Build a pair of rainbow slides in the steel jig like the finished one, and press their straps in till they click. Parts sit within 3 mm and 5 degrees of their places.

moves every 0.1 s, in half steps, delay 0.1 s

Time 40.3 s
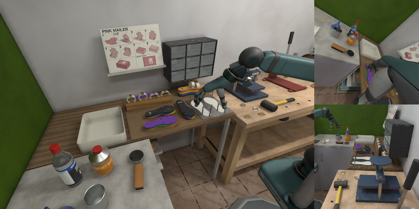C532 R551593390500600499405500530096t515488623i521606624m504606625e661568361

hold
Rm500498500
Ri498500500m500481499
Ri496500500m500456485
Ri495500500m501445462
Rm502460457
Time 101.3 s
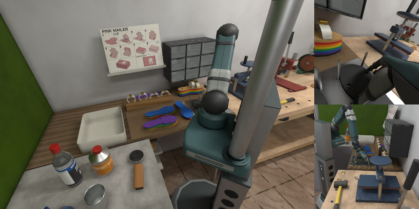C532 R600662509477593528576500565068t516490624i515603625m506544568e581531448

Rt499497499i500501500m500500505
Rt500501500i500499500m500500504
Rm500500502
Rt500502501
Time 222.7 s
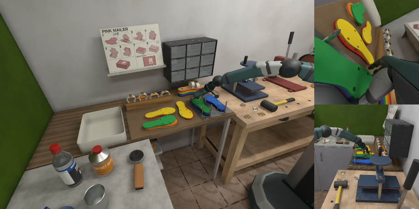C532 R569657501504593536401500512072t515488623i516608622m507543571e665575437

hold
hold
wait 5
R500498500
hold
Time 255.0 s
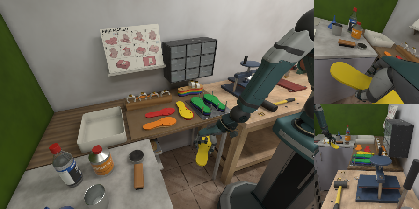C532 R547646373484594471412500548026t516518624i515574625m506545563e618516375

B462500501
B455500501
B448500501
B441500502
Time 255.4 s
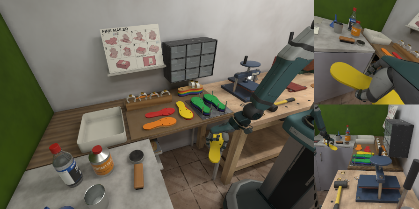C532 R565645377484594471412500547026t516518624i515574625m506545563e636516379

B436500503
B433500503
B431500504
B430500504
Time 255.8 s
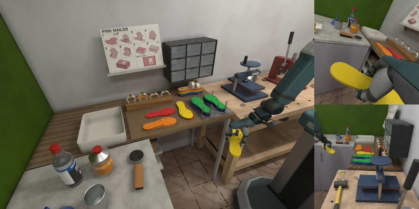C532 R593645384485594470411500546026t516518624i515574625m506545563e664516387

B429500504
B431500504
B434499504
B438499504
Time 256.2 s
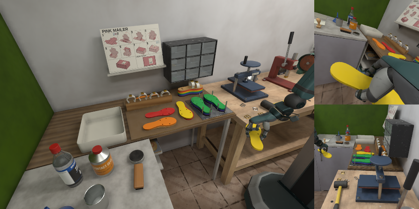C532 R621645391485594470411500545026t516518624i515574625m506545563e692516394

B443500502
B449500500
B456500502
B465500502
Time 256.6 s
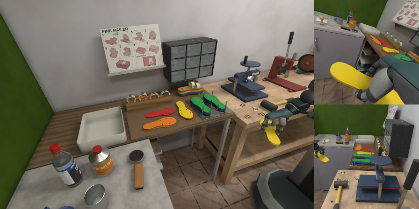C532 R643645397485594470411500545026t516518624i515574625m506545563e713516401

B474500502
B483500501
B492500501
hold
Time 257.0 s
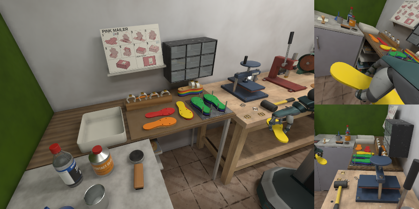C532 R650645399485594470411500545026t516518624i515574625m506545563e721516403

hold
hold
hold
R480492523507496500500 B500500500
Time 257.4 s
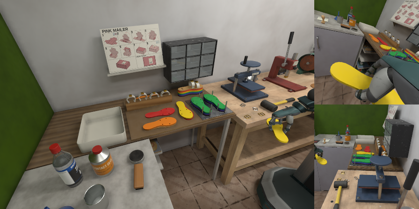C532 R650645399485594470410500545026t516518624i515574625m506545563e721516403

R454484550517492500500
R432478575523488499500
R419474588529486500500
R413472597531484499500
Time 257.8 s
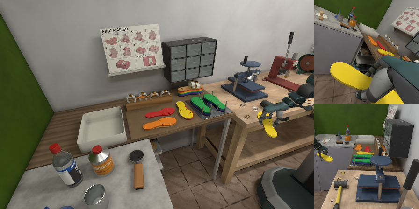C532 R637641413487598484407494537026t516518624i515574625m506545563e719518407

R413472600531482499500
R413472600532482498500
R413472600532480498500
R413474600531480496500
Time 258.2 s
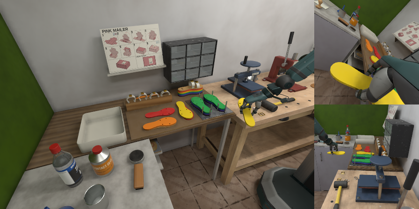C532 R618635434490599505403490521026t516518624i515574625m506545563e712523414

R413476600531478496500
R415478599531478496500
R413478597531478496500
R413480597531478496500
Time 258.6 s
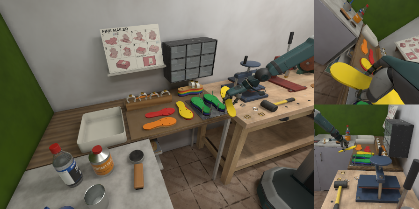C532 R600630456492596526400491503026t516518624i515574625m506545563e703533421

R411482596533476495500
R416486593530476494500
R420488585528478495500
R435494568525482498500
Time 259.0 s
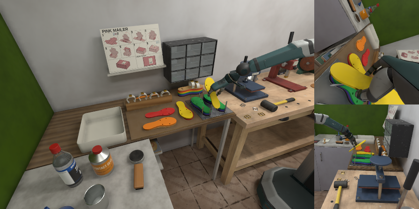C532 R582627476491589545401498485026t516518624i515574625m506545563e692551429

R453498549519486499500
R474500525
R491500508503498501500
hold
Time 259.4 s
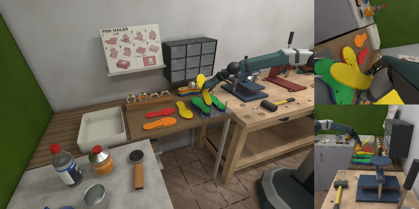C532 R575626483489585551402500479026t516518624i515574625m506545563e688562432

hold
R495502503498502501500
R492506506496504501500
R492514506494504499500
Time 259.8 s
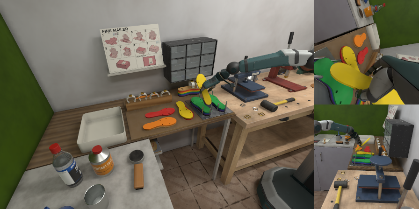C532 R574627484490586550402500480026t516518624i516574625m506545563e687564433

R493522504497504499500
R497534502497502499500
R500544500
R500548500
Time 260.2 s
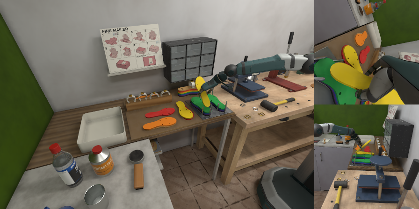C532 R573634484491587549402500482026t516518624i515574625m506545563e686570433

R500548500501500502500
R501550502507494503500
R501558502511490502500
R500564500
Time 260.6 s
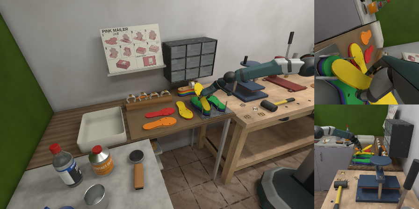C532 R573645485489585552402500479026t516518624i515574625m506545563e685574434

R500562500503498501500
R500542500
R500520500t500507499i501492499
R500506500t500502500i500497500
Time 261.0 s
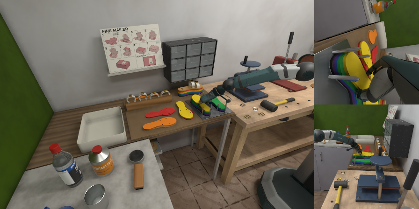C532 R573654484488584553403500478026t515518624i515574625m506545563e684580434

Rt500499500i500501500
Rt500497500i500503500
Rt500495500i500505500
Rt500488500i500514500m500499505
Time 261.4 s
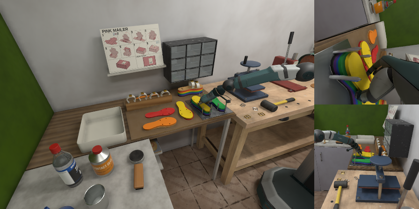C532 R573654485488584553403500478031t515515625i515576625m506545563e684580434

R500502500i500516500m500499506
Rt500494500m500500506
Ri500501500m500500506
Ri500497500m500500505
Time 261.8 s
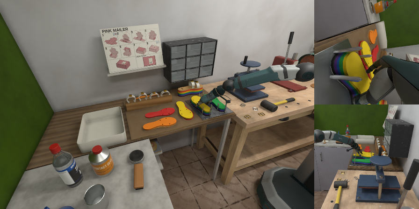C532 R573655485488584553403500478047t515505625i515591625m506544570e684580434

Rt500501500m500500504
Rm500500502
hold
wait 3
R500480500t500499500
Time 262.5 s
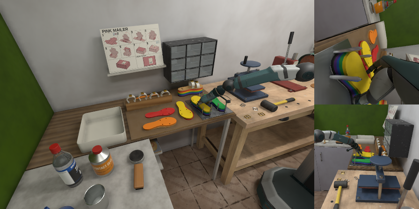C532 R573655485488584553403500478045t515506625i515588625m506544574e684580434

R506462506
R534456540497508499500i500501500
R564464577494518499500
R583468601493524500500
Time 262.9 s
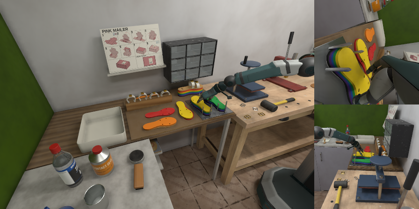C532 R580647493491585552401500484046t515505625i515589625m506544574e688570437

R587472603493524500500
R573478586494520499500
R554484565496514498500
R530492538
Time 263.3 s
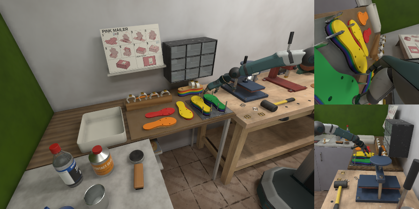C532 R595642510499587549400500499046t515505625i515589625m506544574e694562444

R510496515499504498500
hold
R500500500500500500500
hold
hold
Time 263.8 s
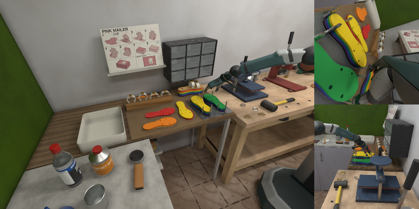C532 R597642512500587549400500500046t515505625i515589625m506544574e695562445

R500500500 B501500500
B507500500
B518500501
B532500501
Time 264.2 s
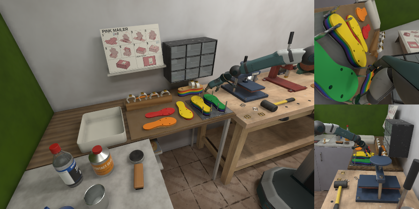C532 R595641512500587549400500500046t515505625i515589625m506544574e692562444

B544500502
B554500503
B560500503
B563500503
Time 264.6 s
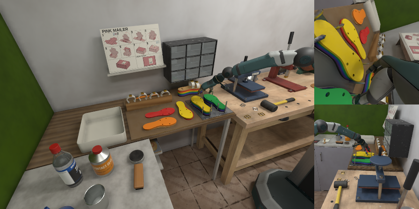C532 R576642505500587549400500499046t515505625i515589625m506544574e671562437

B563500503
B560500503
B554500502
B545500502
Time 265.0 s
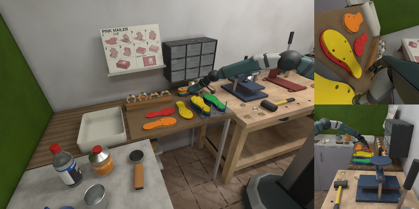C532 R550642495500587549400500499046t515505625i515589625m506544574e646562428

B534500502
B521500501
hold
hold
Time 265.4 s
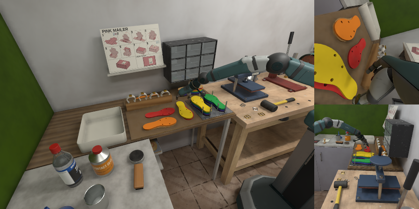C532 R537642490499587549400500498046t515505625i515589625m506544574e636562425

R503502501 B500500500
R500522500
R494546499502498499500
R497564502503498501500
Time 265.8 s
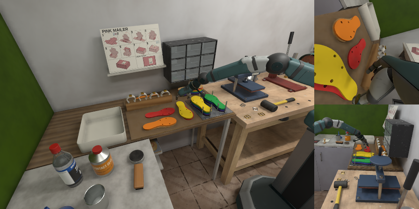C532 R537645490499587549400500498046t515505625i515589625m506544574e635565425

R499574503
R498566501
R497548499503498501500
R500528500
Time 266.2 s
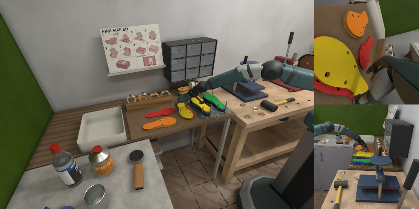C532 R536659491499587550400500497046t515505625i515589625m506544574e634574427

R500514500500500500500
hold
R501504497
hold
